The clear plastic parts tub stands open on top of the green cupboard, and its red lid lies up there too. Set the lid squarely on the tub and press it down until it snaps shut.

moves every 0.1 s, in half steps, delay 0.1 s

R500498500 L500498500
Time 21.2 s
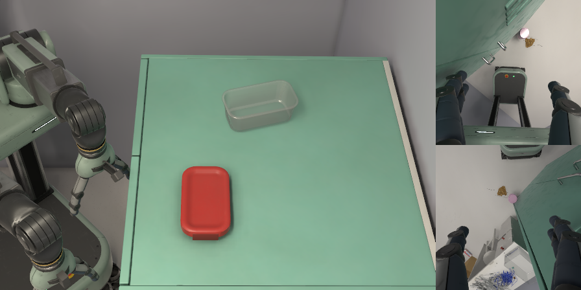C550 R430802397500600500570500572126t500425646i512574647m488574647e413749414 L443797459500600500430500428126t500575645i512426647m488426647e431747478

R500494500 L500494500
R500484500e500484500 L500484500e500484500
R500466500e500468500 L500466500e500468500
R501448502e501450502 L500450500e500452500
R499440503e500444500 L498440501e500444500
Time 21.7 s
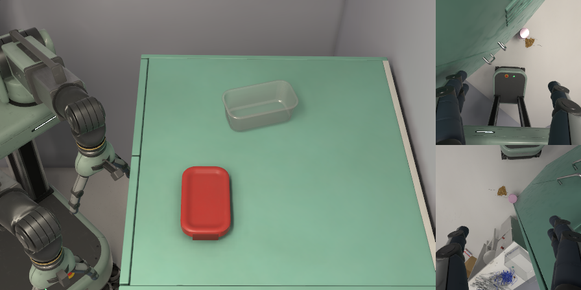C550 R430799397500600500570500572126t500425646i512574647m488574647e413745413 L443794459500600500430500428126t500575645i512426647m488426647e431743478

R499440503e500442500 L498440501e500442500
R500440500e500442500 L499440503e500442500
R500440500e500442500 L501440502e500442500
R500444500e500446500 L501444502e500446500
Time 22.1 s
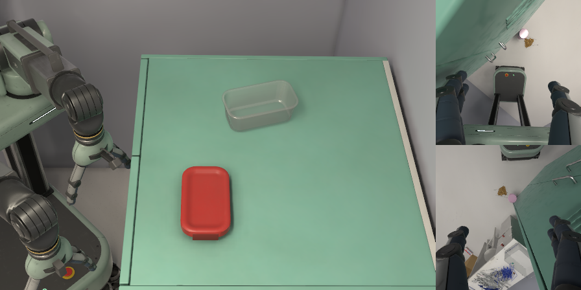C550 R430789397500600500570500572126t500425646i512574647m488574647e413735413 L442785459500600500430500428126t500575645i512426647m488426647e431733478

R500450500e500452500 L500448500e502450499
R500450500e500450500 L500448500e500450500
R500448500e500450500 L500448500e500448500
R500446500e500448500 L500446500e499448498
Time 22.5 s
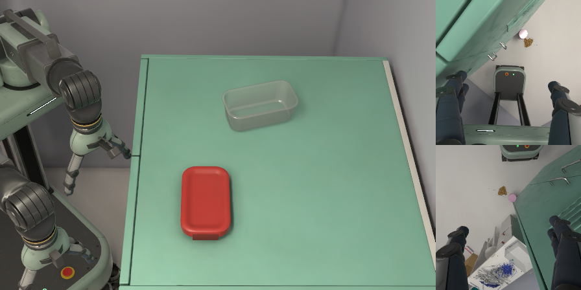C550 R430781397500600500570500572126t500425646i512574647m488574647e413727413 L443776459500600500430500428126t500575645i512426647m488426647e431725478

R498450501e500450500 L498450501e500452500
R499458503e498458501 L498458501e498458501
R499472503
hold
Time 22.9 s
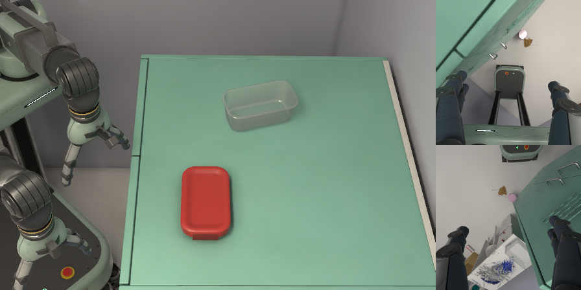C550 R430773397500600500570500572126t500425646i512574647m488574647e413720414 L442769459500600500430500428126t500575645i512426647m488426647e431718478

R500494500
hold
hold
hold
L503474501492500498500
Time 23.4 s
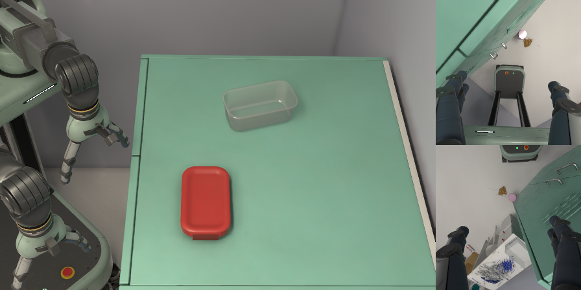C550 R430772397500600500570500572126t500425646i512574647m488574647e413719413 L442768459500600500430500428126t500575645i512426647m488426647e431717478

L507450500484502496500
L521424497476510495500
L539412491475518493500
L564420483475528493500
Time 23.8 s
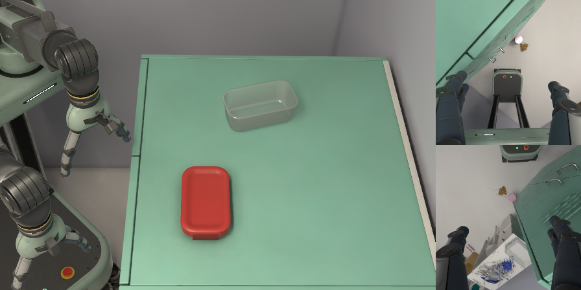C550 R430772397500600500570500572126t500425646i512574647m488574647e413719413 L445758458502599489427494432126t500575645i512426647m488426647e432710483

L584438477476534491500
L597464472476538491500
L605482469478540490500
L608494467477540488500
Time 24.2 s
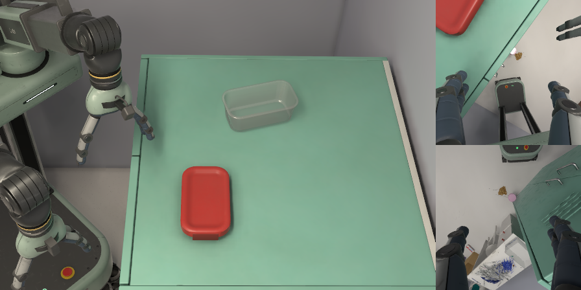C550 R430772397500600500570500572126t500425646i512574647m488574647e413719413 L460751454503597476415490449126t500575645i512426647m488426647e444704485

L610500466479540487500
L611504468478540485500
L611506468478540485500
L613506467477540484500
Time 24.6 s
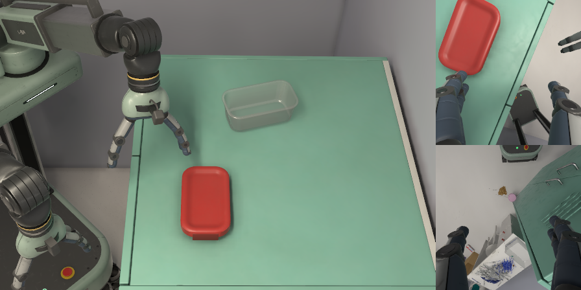C550 R430772397500600500570500572126t500425646i512574647m488574647e413719413 L480751447503593462404492473126t500575645i512426647m488426647e460706485

L610504466478538483500
L605504469480536482500
L592504472481530483500
L576504479485524486500
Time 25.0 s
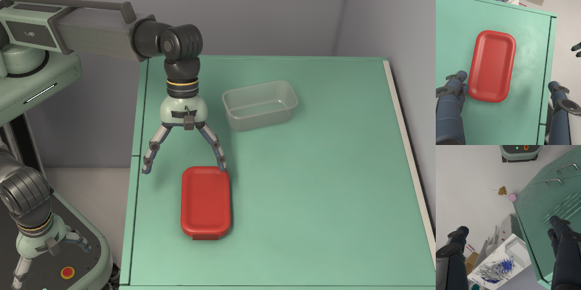C550 R430772397500600500570500572126t500425646i512574647m488574647e413719413 L495752442503588453400498491126t500575645i512426647m488426647e475709485

L555502484488518491500
L534500492493512492500
hold
hold
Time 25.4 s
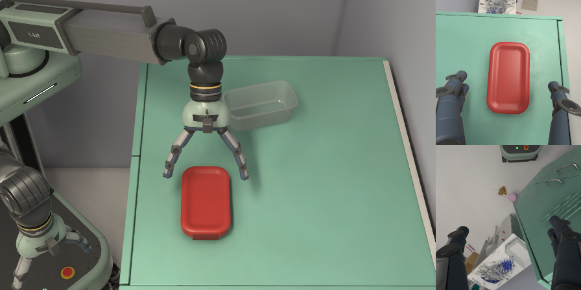C550 R430772397500600500570500572126t500425646i512574647m488574647e413719413 L502753440502586448400503500126t500575645i512426647m488426647e482710486

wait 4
L497496499
hold
hold
L498496501
hold
hold
hold
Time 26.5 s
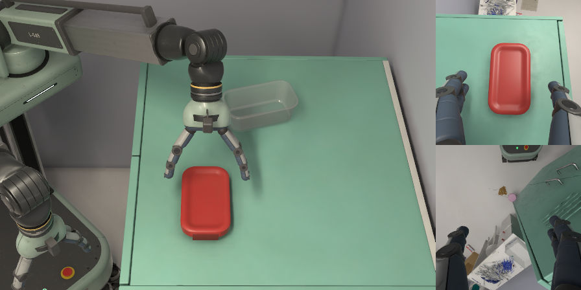C550 R430772397500600500570500572126t500425646i512574647m488574647e413719413 L502752440503586448400503500126t500575645i512426647m488426647e482710486

L497512488497498502500t500495500i500505500m500505500
L498528476495498503500
L497550471494498506500t500495500i500505500m500505500
L499560475494498506500t500496500i500504500m500504500
L498560485t500496500i500504500m500504500
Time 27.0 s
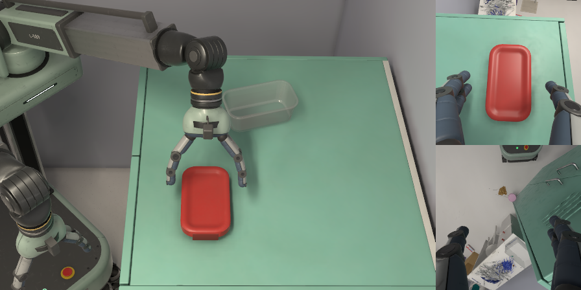C550 R430772397500600500570500572126t500425646i512574647m488574647e413719413 L502757436502584446400501499120t500569646i512432647m488432647e482716484

L498550492t500500501i500501500m500501500
L498538497t500495502i500505501m500505501
L497524499t500499500i500501500m500501500
L500514500t500492501i500506501m500506501
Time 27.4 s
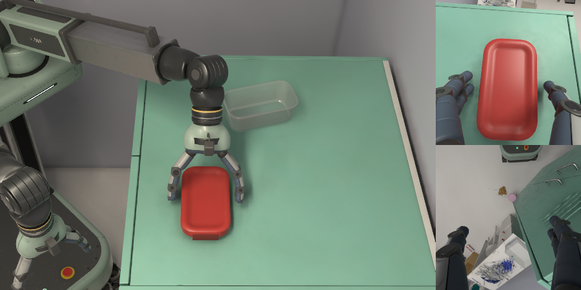C550 R430772397500600500570500572126t500425646i512574647m488574647e413719413 L501766435501584445400500498112t500566647i512436647m488436647e482723483

Lt500502498i500498499m500498499
Lt500502498i500498499
Lt500499498i500502499m500503499
Lt500495500i500504500m500504500
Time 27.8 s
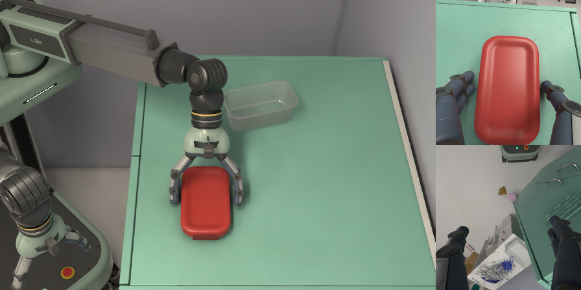C550 R430772397500600500570500572126t500425646i512574647m488574647e413719413 L501767435501584445400500498111t500565645i512436647m488436647e482723483

Lt500495500i500505500m500505500
Lt500496500i500505500m500507500
Li500505500
Li500505500m500507501
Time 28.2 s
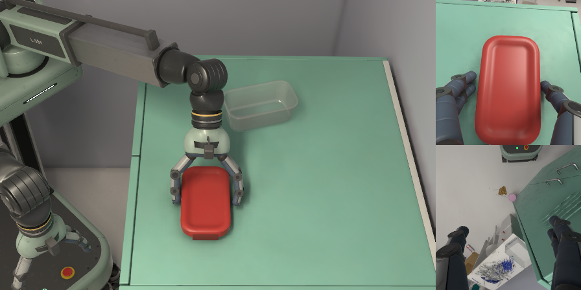C550 R430772397500600500570500572126t500425646i512574647m488574647e413719413 L502767435501584445400500498100t500559645i512443647m488440646e482723483

Lt500498500i500505500m500507501
Lt500498500i500505500m500508501
Lt500502500i500500501
Li500499500
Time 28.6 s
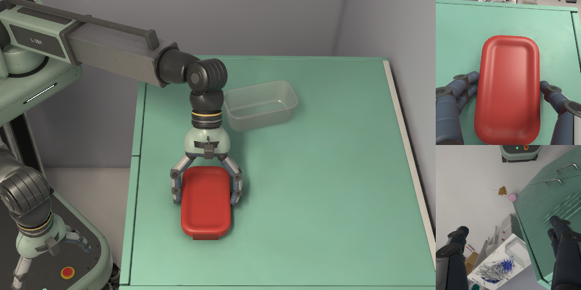C550 R430772397500600500570500572126t500425646i512574647m488574647e413719413 L502767435501584445400501498097t500559645i512445647m488444646e482723483

Lm500507501
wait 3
Lm500506500
Lt500498500m500501500
Lt500491501i500505501m500505501
Lt500484501i500510501m500510501
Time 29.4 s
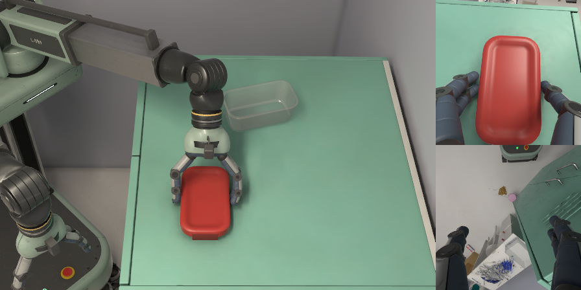C550 R430772397500600500570500572126t500425646i512574647m488574647e413719413 L502767435501584445400501498096t500559645i512445647m488446646e482723483

L498500501t500481501i500514501m500515501
Lt500483500i500514500m500516500
hold
Li500514500
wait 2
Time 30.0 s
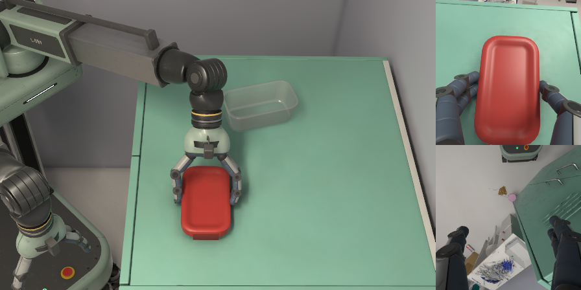C550 R430772397500600500570500572126t500425646i512574647m488574647e413719413 L502767435501584445400501498092t500556646i512447647m488447646e482723483

L498484501497498499500
L498464501497492499500
L497438499497478499500
L497422499501466502500
L497414502503456505500
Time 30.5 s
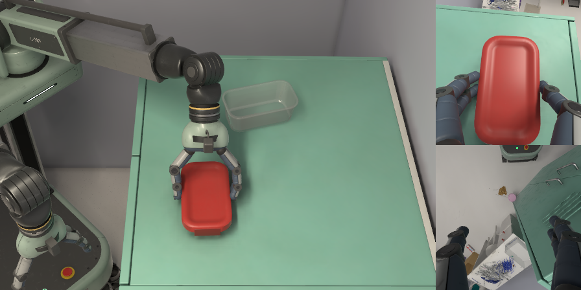C550 R430772397500600500570500572126t500425646i512574647m488574647e413719413 L501759435507583445401501489092t500556646i512447647m488447646e479717483

L499412505504452507500
L499416514505450509500
L503422526505450509500
L507438544506450510500
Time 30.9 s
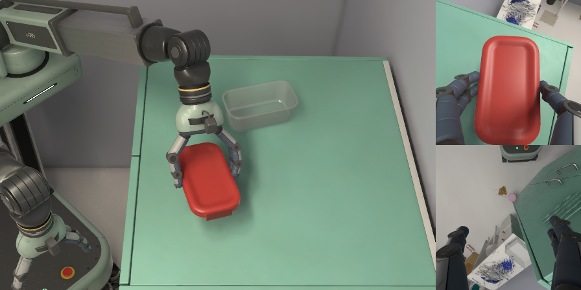C550 R430772397500600500570500572126t500425646i512574647m488574647e413719413 L502745438518585451409496459092t500556646i512447647m488447646e474705482

L511454558508450509500
L513472571508450509500
L514488575507450508500
L515496577507450508500
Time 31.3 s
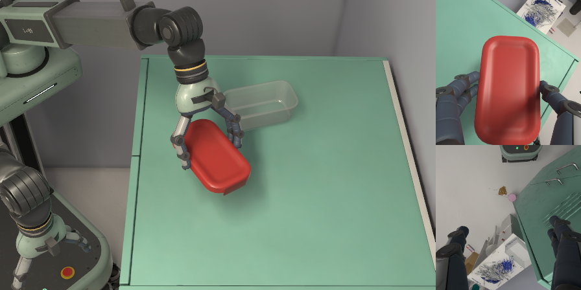C550 R430772397500600500570500572126t500425646i512574647m488574647e413719413 L504741447525588459421494438092t500556645i512447647m488447646e472699486

L513500578507450508500
L515502577506450506500
L515502577506450506500
L515502577506450503500
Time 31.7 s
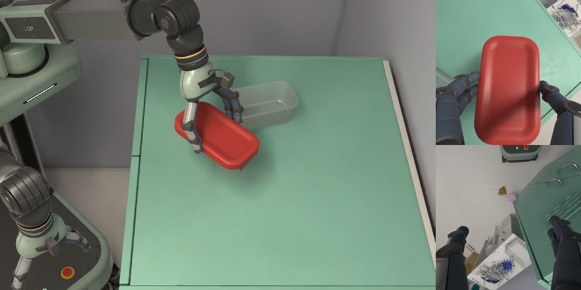C550 R430772397500600500570500572126t500425646i512574647m488574647e413719413 L507741460532590470442494419092t500556645i512447647m488447646e470698492

L515502577505450501500
L513502578504450500500
L515502577503450501500
L515502577502450499500
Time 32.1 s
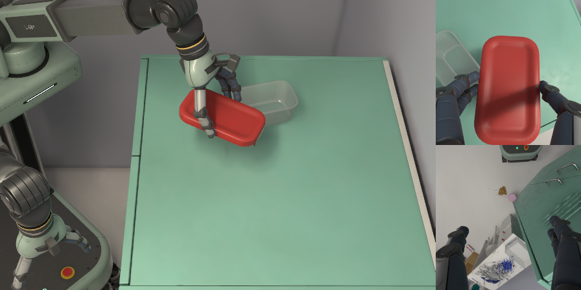C550 R430772397500600500570500572126t500425646i512574647m488574647e413719413 L509742472538591482467495406092t500556645i512447647m488447646e469699497

L516502579502450499500
L514504580502448496500
L514504580502448496500
L516504579501450495500
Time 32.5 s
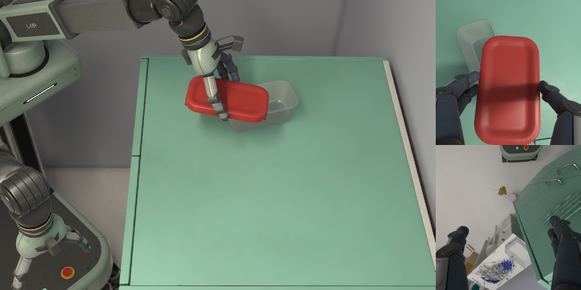C550 R430772397500600500570500572126t500425646i512574647m488574647e413719413 L512743487543590496498496400092t500556645i512447647m488447646e468700502

L516502579500450493500
L514502573500454493500
L512502565499458491500
L510502552499468494500
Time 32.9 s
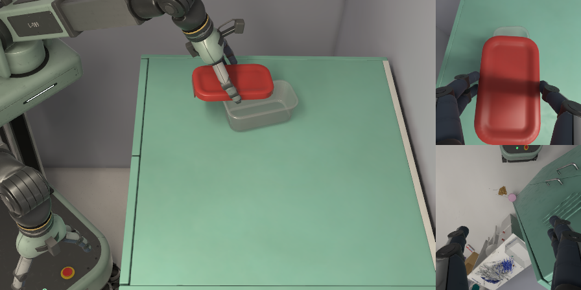C550 R430772397500600500570500572126t500425646i512574647m488574647e413719413 L514743498545589506521496402092t500556645i512447647m488447646e469702506

L507500540499476494500
L503500526
L503498512501492497500
L500498504
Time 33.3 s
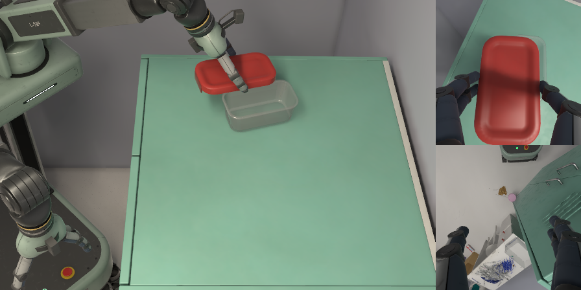C550 R430772397500600500570500572126t500425646i512574647m488574647e413719413 L515744503547588510531495405092t500556645i512447647m488447646e468703509

hold
hold
L517500493496500500500
L537504483492502502500
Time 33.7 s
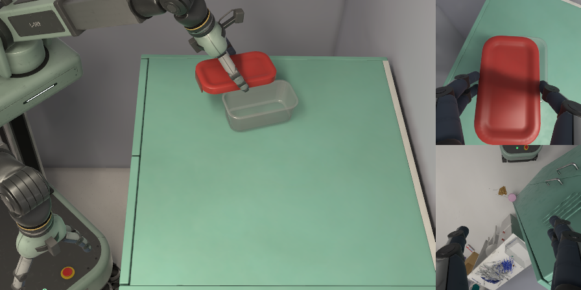C550 R430772397500600500570500572126t500425646i512574647m488574647e413719413 L516744503547588510531494405092t500556645i512447647m488447646e469703508

L558506476489502502500
L566506474487502501500
L561508474488502500500
L550510478489502502500
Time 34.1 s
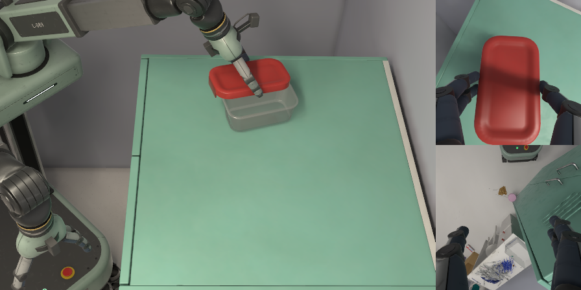C550 R430772397500600500570500572126t500425646i512574647m488574647e413719413 L525745499546589504531489405092t500556645i512447647m488447646e478703507

L532516484
L517520490
L506526494497500499500
L500528496
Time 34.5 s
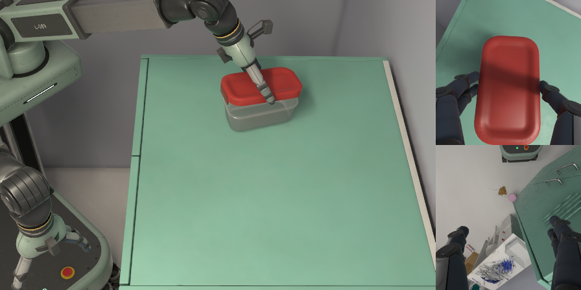C550 R430772397500600500570500572126t500425646i512574647m488574647e413719413 L530748496546589502530486406092t500556645i512447647m488447646e482705507

L492522498
L486512496
L488506495501500495500
L492504493502500492500
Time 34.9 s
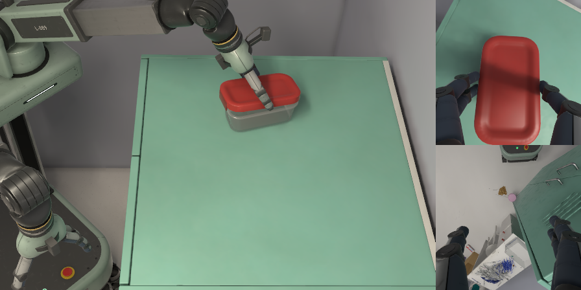C550 R430772397500600500570500572126t500425646i512574647m488574647e413719413 L528752496546589501530486406092t500556645i512447647m488447646e481708506

L497502490503500489500
L499502487504500491500
L501506486510500497500
L502508487517500502500
